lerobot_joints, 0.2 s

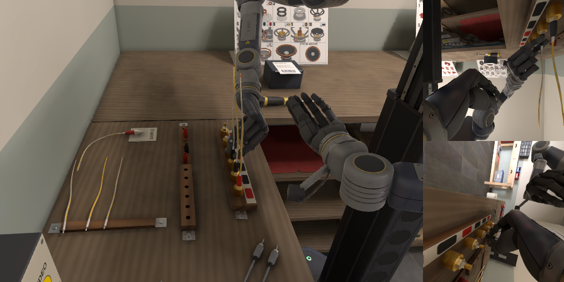R joints 66 76 -140 122 -30 2 10, 310 -41 64, 66 44 -61, -55 83 0, 0, tips 14 35 124, 16 57 126, 7 44 65, -10 41 57, -21 41 52. L joints -42 -46 20 127 106 -65 119, 201 -13 196, 34 -82 46, 48 57 66, 0, tips 15 -41 123, 22 -51 126, 4 -50 125, -12 -51 122, -27 -53 109. Torso joints 628. Base. Camera 466 542 493, -14 -82 -56, -99 15 3
{"right_j1.pos": 65.6, "right_j2.pos": 75.6, "right_j3.pos": -139.7, "right_j4.pos": 122.1, "right_j5.pos": -29.7, "right_j6.pos": 1.7, "right_j7.pos": 10.0, "right_grip.pos": 0, "right_thumb_x.pos": 14.4, "right_thumb_y.pos": 35.2, "right_thumb_z.pos": 124.3, "right_index_x.pos": 16.5, "right_index_y.pos": 56.8, "right_index_z.pos": 126.2, "right_middle_x.pos": 6.6, "right_middle_y.pos": 44.0, "right_middle_z.pos": 64.6, "right_ring_x.pos": -9.5, "right_ring_y.pos": 40.7, "right_ring_z.pos": 57.5, "right_little_x.pos": -21.4, "right_little_y.pos": 40.5, "right_little_z.pos": 52.1, "left_j1.pos": -42.0, "left_j2.pos": -45.7, "left_j3.pos": 20.0, "left_j4.pos": 126.8, "left_j5.pos": 105.6, "left_j6.pos": -65.3, "left_j7.pos": 119.1, "left_grip.pos": 0, "left_thumb_x.pos": 14.6, "left_thumb_y.pos": -41.3, "left_thumb_z.pos": 123.5, "left_index_x.pos": 21.5, "left_index_y.pos": -50.9, "left_index_z.pos": 125.7, "left_middle_x.pos": 4.5, "left_middle_y.pos": -49.7, "left_middle_z.pos": 124.6, "left_ring_x.pos": -12.3, "left_ring_y.pos": -51.1, "left_ring_z.pos": 121.7, "left_little_x.pos": -27.4, "left_little_y.pos": -52.9, "left_little_z.pos": 109.4, "t1.pos": 627.8, "forward.pos": 0.0, "left.pos": 0.0, "turn_left.pos": 0.0}

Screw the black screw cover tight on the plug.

{"right_j1.pos": 67.8, "right_j2.pos": 72.5, "right_j3.pos": -142.8, "right_j4.pos": 125.1, "right_j5.pos": -30.2, "right_j6.pos": -8.2, "right_j7.pos": 9.6, "right_grip.pos": 1, "right_thumb_x.pos": 16.9, "right_thumb_y.pos": 44.6, "right_thumb_z.pos": 121.5, "right_index_x.pos": 17.7, "right_index_y.pos": 47.0, "right_index_z.pos": 122.7, "right_middle_x.pos": 6.6, "right_middle_y.pos": 45.0, "right_middle_z.pos": 62.6, "right_ring_x.pos": -10.5, "right_ring_y.pos": 41.7, "right_ring_z.pos": 56.5, "right_little_x.pos": -21.4, "right_little_y.pos": 41.5, "right_little_z.pos": 51.1, "left_j1.pos": -42.0, "left_j2.pos": -45.7, "left_j3.pos": 19.9, "left_j4.pos": 126.8, "left_j5.pos": 105.5, "left_j6.pos": -65.2, "left_j7.pos": 119.2, "left_grip.pos": 0, "left_thumb_x.pos": 14.7, "left_thumb_y.pos": -43.6, "left_thumb_z.pos": 122.9, "left_index_x.pos": 20.7, "left_index_y.pos": -47.7, "left_index_z.pos": 124.7, "left_middle_x.pos": 4.5, "left_middle_y.pos": -49.2, "left_middle_z.pos": 124.4, "left_ring_x.pos": -12.3, "left_ring_y.pos": -51.3, "left_ring_z.pos": 121.7, "left_little_x.pos": -27.1, "left_little_y.pos": -53.0, "left_little_z.pos": 109.3, "t1.pos": 627.8, "forward.pos": 0.1, "left.pos": 0.0, "turn_left.pos": 0.0}
